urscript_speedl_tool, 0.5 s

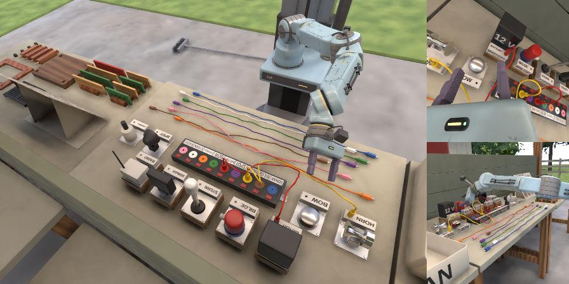R 212 570 350, -30 47 -83, -86 -52 2, 65. Camera 768, -7 77 63, 100 9 0

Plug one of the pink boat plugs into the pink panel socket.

speedl(in_tool([-0.016, -0.044, -0.056, 0.47, -0.29, 0.89]), a=5)
rq_move(173)
